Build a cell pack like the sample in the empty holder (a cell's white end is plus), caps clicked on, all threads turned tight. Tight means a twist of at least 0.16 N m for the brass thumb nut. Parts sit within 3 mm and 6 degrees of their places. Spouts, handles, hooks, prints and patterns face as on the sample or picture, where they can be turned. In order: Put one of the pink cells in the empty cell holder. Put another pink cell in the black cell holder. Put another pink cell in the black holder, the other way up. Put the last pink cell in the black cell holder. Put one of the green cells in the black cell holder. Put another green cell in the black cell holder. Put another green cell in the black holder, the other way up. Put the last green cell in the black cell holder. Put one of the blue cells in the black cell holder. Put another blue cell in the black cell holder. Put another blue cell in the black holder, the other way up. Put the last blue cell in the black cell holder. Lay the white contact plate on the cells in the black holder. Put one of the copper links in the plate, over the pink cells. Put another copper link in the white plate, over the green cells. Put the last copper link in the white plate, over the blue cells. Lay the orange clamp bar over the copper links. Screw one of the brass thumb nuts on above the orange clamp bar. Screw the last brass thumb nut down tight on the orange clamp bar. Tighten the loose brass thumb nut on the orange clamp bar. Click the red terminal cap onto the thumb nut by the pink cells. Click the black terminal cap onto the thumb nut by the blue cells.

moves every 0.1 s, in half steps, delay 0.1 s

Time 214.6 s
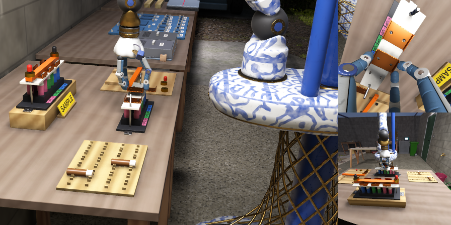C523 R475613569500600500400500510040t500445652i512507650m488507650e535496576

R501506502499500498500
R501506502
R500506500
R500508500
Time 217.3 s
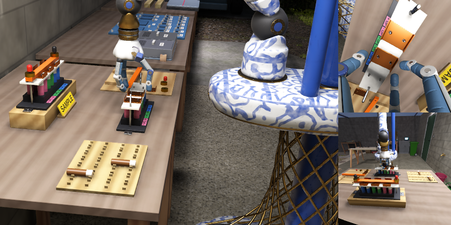C523 R475612569501600499401501514053t500435647i517510647m483509647e535496577

R509444521500552500500
R516448536500576500500
R522466552500588500500
R526482567500594500500
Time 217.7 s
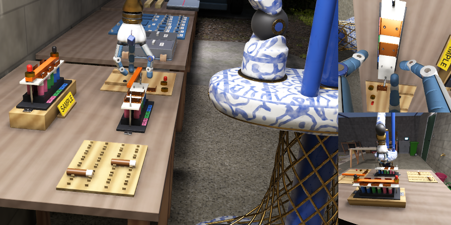C523 R478602576501600499420501560053t500435647i517510647m483509647e543491578

R528492575500596500500
R530498579500596500500
R530500579501598502500
R529500577503596500500
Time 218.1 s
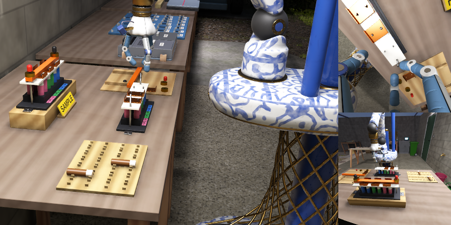C523 R484601593499600498480502598053t500435647i517510647m483509647e548488581

R529506577502596499500e500500500
R526514574502596499500
R523530564502596499500
R521544558501596502500
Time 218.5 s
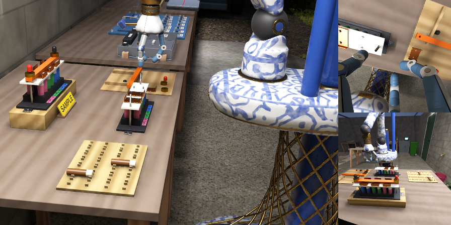C523 R490604608500600499551501586053t500435647i517510647m483509647e546489582

R520556553501594502500
R520560550503596500500
R519560549502592499500
R518556547500586500500
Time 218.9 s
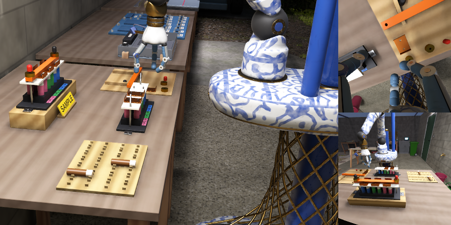C523 R494617619500600500595500532053t500435647i517510647m483509647e535495581

R514546540501572502500
R510532528501552502500
R507518515501528502500
hold
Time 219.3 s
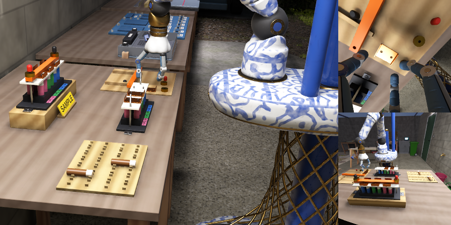C523 R496625626500600500600500492053t500435647i517510647m483509647e528501583

R502500499500500500500
hold
R500502500
R500514497
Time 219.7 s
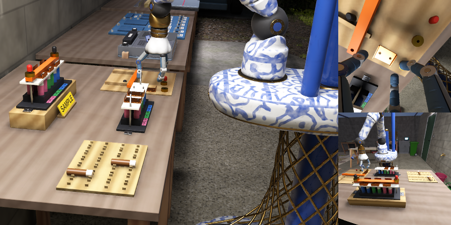C523 R496625626500600500600500492053t500435647i517510647m483509647e528501583

R499528496
R500532497500502500500
R502528499
R502520499
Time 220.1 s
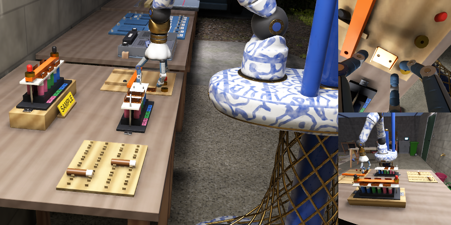C523 R496631625500600500600500491053t500435647i517510647m483509647e524504584

R500516500
R498510501
R498504501
hold
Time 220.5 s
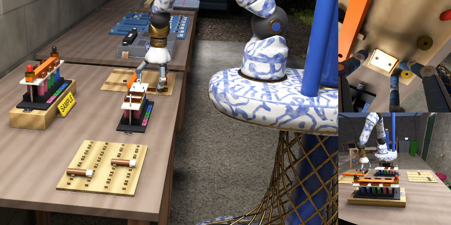C523 R496634625500600500600500491053t500435647i517510647m483509647e523505585

R500500500
hold
R500500500
Rt500511500i496498500m504498500
Rt500515501
Rt500506502
Rt500504502i497498500m504498500
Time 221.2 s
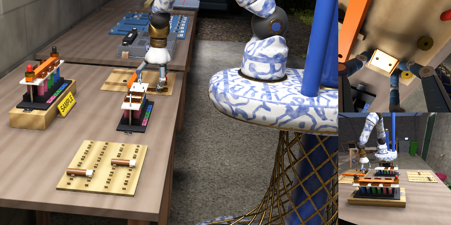C523 R496634625500600500600500491043t500445648i514509647m486509647e522505585

Rt500505502i497497500m503497500
Rt500505502i497496500m503496500
Rt500506502i498495500m502495500
Rt500506502i498495500
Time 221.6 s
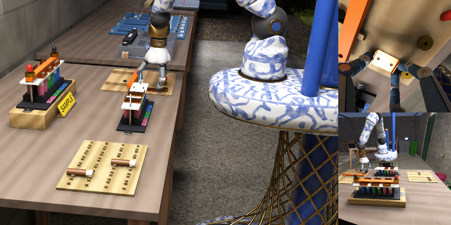C523 R496634625499600500600500491041t500445650i513508648m487508648e523505585

Rt500509501i498495500m502494500
Ri497495499m503494499
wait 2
R500488500
R499472498502496499500
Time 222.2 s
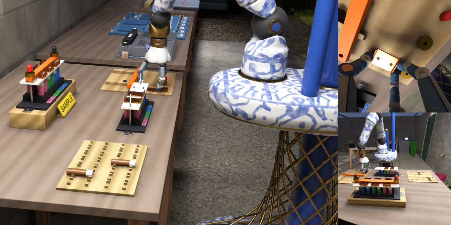C523 R496633625499600500600501491040t500445651i512507649m488507650e523505585

R495456491502480499500
R492446484499462498500
R487444474499436498500
R484444467499416498500
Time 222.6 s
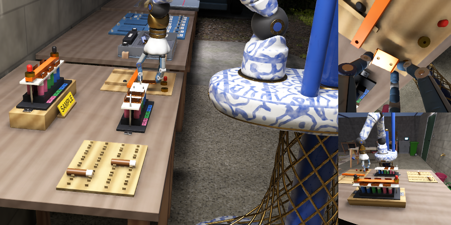C523 R495623623500600500599500511040t500445651i512507649m488507650e528500582

R481444461499404498500
R480444460500402500500
R480446460500402500500
R480448460500402497500
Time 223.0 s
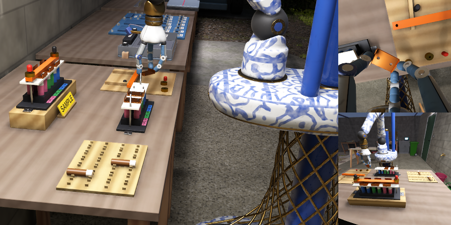C523 R491611615499600500567500574040t500445651i512507649m488507650e539493582

R480456457500404497500
R478466451499402498500
R473480445499402498500
R471492441499402498500
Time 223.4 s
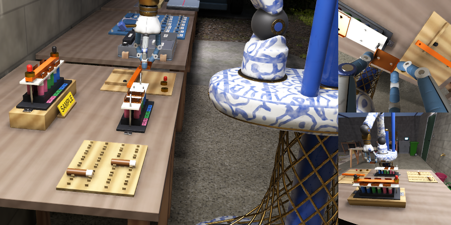C523 R487603605500600500500500600040t500445651i512507649m488507650e546489583

R470498437499404498500
R472500437499402498500
R472506440500402500500
R474516446498402501500
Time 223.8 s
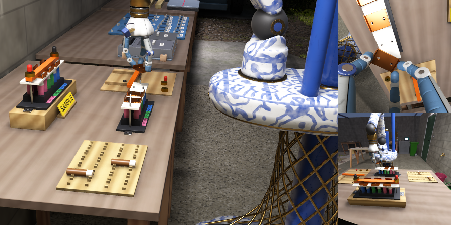C523 R481602591501600501433500574040t500445651i512507649m488507650e544490582

R480530460499410498500
R487542472499418498500
R492540484500442500500
R497530493498466501500
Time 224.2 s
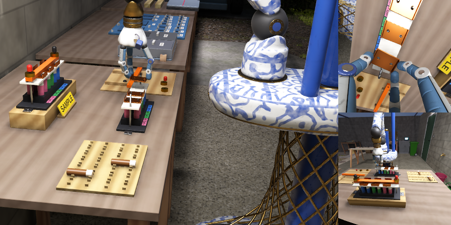C523 R477610583500600501401500515040t500445651i512507649m488507650e537494582

R500516497
hold
R500500500500500500500
hold
hold
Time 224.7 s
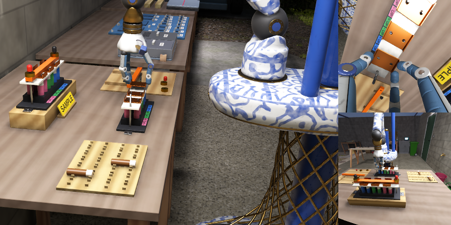C523 R476612582500600500400500509040t500445651i512507649m488507650e536495583

R503502503
R503504503498502501500
R503506503496502501500
R501506502
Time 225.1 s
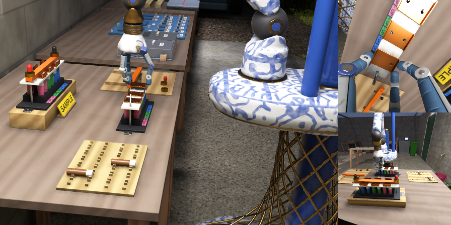C523 R477613583499600499400500510040t500445651i512507649m488507650e536495583

R500506500498500501500
R500506500
R500508500
R500508500
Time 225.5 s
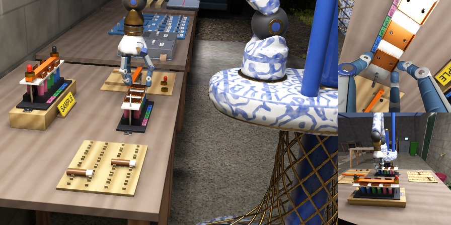C523 R477615583499600498401499510040t500445651i512507649m488507650e535495584

R500506500
R503504500
hold
R500502500
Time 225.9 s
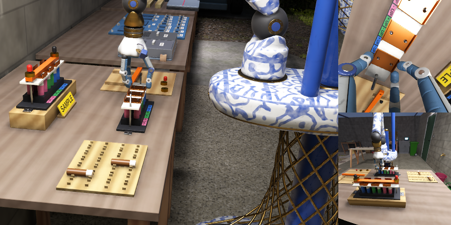C523 R477616583499600498400499510040t500445651i512507649m488507650e534495584

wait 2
Rt500504500i500499499m500498499
Rt500487498i504502500m496502500
hold
Rt500487498i504502500m496502500
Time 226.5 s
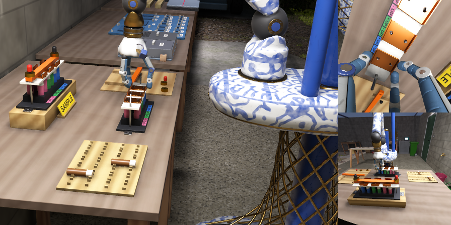C523 R477616583499600498400499510049t500436650i515508649m485509649e534496584

Rt500488497i504502500m496502500
Rt500496497
Rt500501498i504502499m496502499
Rt500505499i504502499m496502499
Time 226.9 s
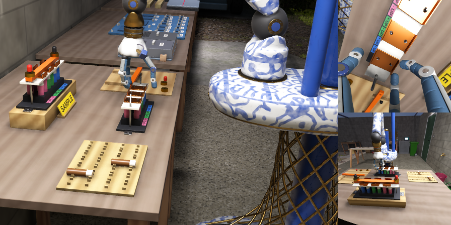C523 R477616583499600498400499510060t500428647i518510649m482511649e534496584

Rt500506500
Ri503502499m497502499
Rt500503500i503502499m497502499
Ri503502499m497502499
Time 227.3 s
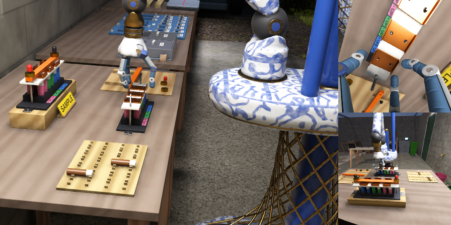C523 R477616583499600498401499510062t500434647i522512647m478513648e534496584

Ri503502499m497502499
R500498500t500501500i505503499m496503499
R500492500i506503500m495503499
R498482501i506504500m494503500
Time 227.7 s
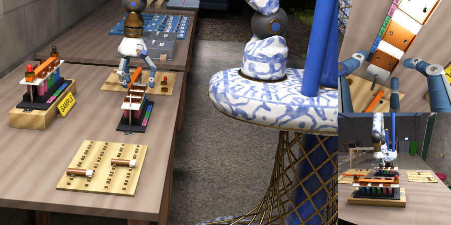C523 R477616583499600498401499510067t500435647i526515646m474515647e534495584

R498466504i507504500m493504500
R500450513i507504500m493504500
R501444536m494503500
R499448562
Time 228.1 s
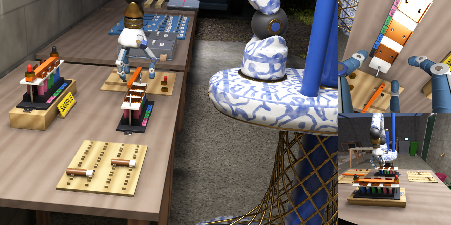C523 R477606586499600498400499510080t500436647i534520646m466520647e540492586

R499468591500502497500
R499490609
R498510618502502499500
R499524617e471518534
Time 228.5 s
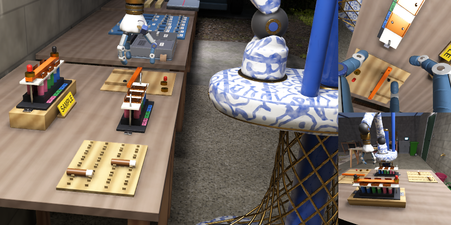C523 R476603608500600498401500511082t500436647i535520646m464520647e540492593

R500536614503502500500e465526536
R500544611
R499546607503500500500
R498546602504500499500
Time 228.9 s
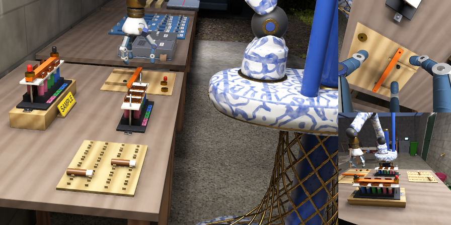C523 R476610629500600498401500512082t500436647i535520646m464520647e534496600

R498548587
R499546568
R499538547
R500528528
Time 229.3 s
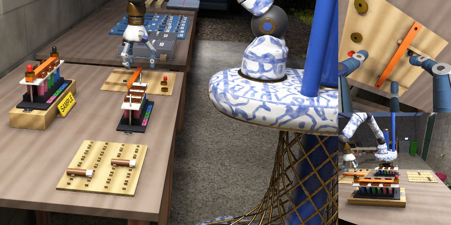C523 R475620647500600499401500512082t500436647i535520646m464520647e527505611

R500516513
R501504504500502500500
hold
hold
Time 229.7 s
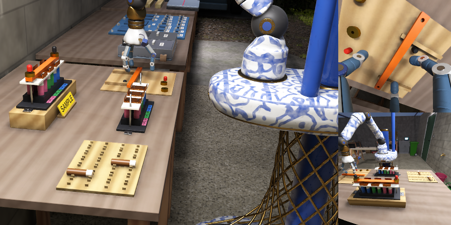C523 R475623650500600499401500513082t500436647i535520646m464520647e525508614

R500510500t500509500
R498520501t500514500
R497524503t500517500
R498526501t500513500
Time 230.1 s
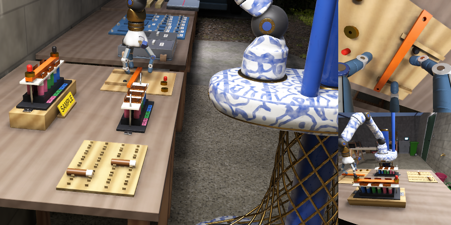C523 R475627650500600499401500513073t500449647i535520646m464520647e523510614

R500524500t500501500i499499500m502499500
R502520499t500503499i493496499m507496499
R500514500t500503500i500501500m500501500
R500510500t500505500i502501500m498501500
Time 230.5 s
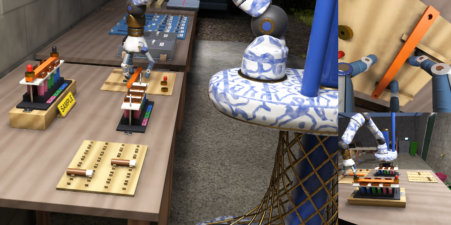C523 R475631650500600499401500513064t500454646i532518646m468518646e522512615

Rt500504500
Rt500502500
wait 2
Rt500506502i495497501m506497501
hold
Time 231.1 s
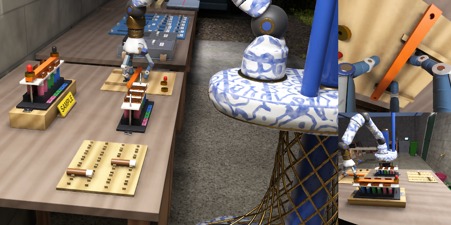C523 R475632650500600500401500513065t500459647i535520646m465520646e522512616

Rt500506502i494497501m506497501
Rt500507502i493496500m507496500
Rt500508500i494497499
Rt500510499m504498499
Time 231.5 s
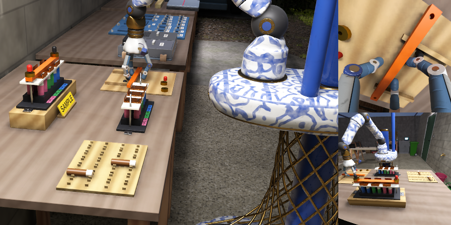C523 R475632650500600500401500513048t500468650i528516647m473516647e522512616

Rt500511499
Rt500510499
Rt500510498
Rt500511497
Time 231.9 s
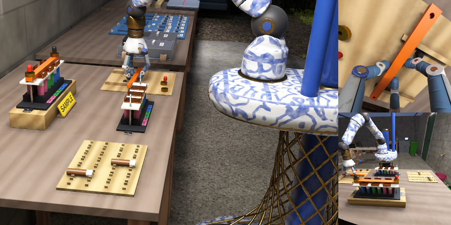C523 R475632650500600500401500513035t500482648i525515646m476515647e522512616

Rt500511497
Rt500510497i499497500m500498500
R500498500t500510497i499495501m500495500
R500486500t500511496i498492500m500492500
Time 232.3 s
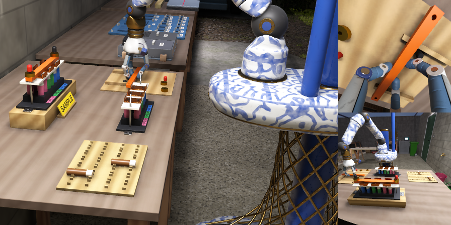C523 R475632650500600500401500513033t500486648i525517647m475517647e522512616

R502472499i498490500m500491499
R502454490i497489498m502490498
R502438477
R503422459500500497500
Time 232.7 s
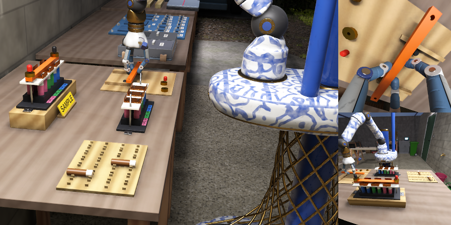C523 R475622647500600500401500513032t500486649i524515648m475515647e526506612

R503414443
R503418428500498497500
R504430417
R506452400499498496500
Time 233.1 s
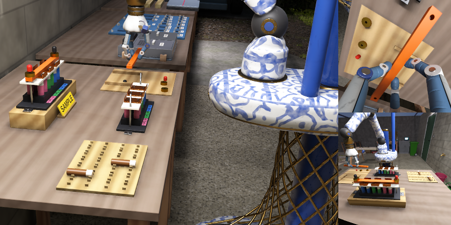C523 R476606633501600501401501512032t500486649i524515648m475515647e534496602

R506474384
R507492378497500497500
R508498373497498497500
R508500373497498497500
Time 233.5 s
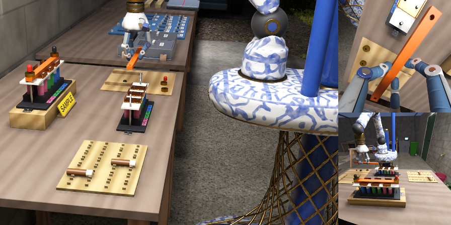C523 R478602607504600500401504511032t500486649i524515648m475515647e540492592

R509500374499498496500
R507500376
R508502383
R507508404497500497500
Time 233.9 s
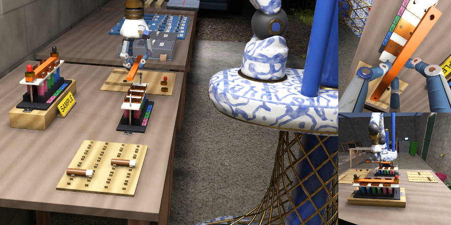C523 R480602581506600501401506510032t500486649i524515648m475515647e542491582

R505512429
R502514458
R502514477
R501508492
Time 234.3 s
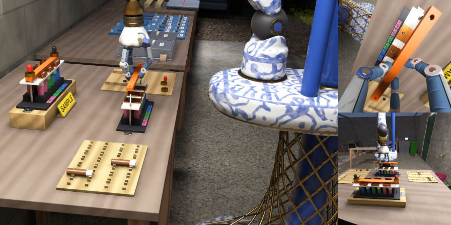C523 R481605570507600500401507510032t500486649i524515648m475515647e540493579

hold
hold
hold
R503504500498498504500
R506506501498498510500
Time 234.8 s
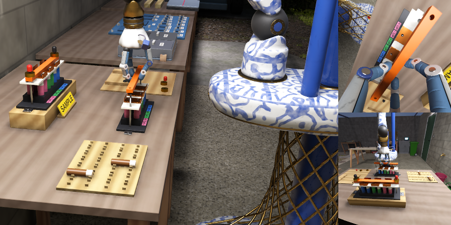C523 R481606570507600499401507510032t500486649i524515648m475515647e540493579

R506506501498498510500
R503506500498500510500
R500506500
R500504500
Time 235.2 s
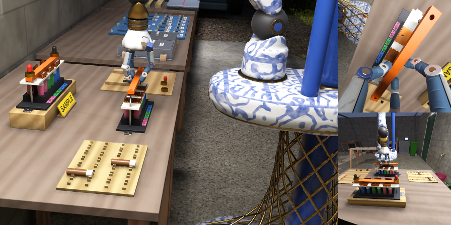C523 R482607570500600498400501509032t500486649i524515648m475515647e542491579

R503504500
R503504500
R502506499
R500508500
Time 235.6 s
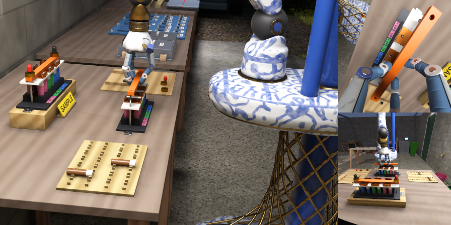C523 R482608570499600498400500509032t500486649i524515648m475515647e542491579

hold
hold
hold
R500508500
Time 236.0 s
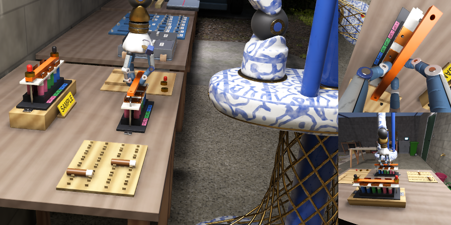C523 R482609570499600497400500509032t500486649i524515648m475515647e541492579

R500518500502498499500
R500522500503498497500
R500520500
R500516500
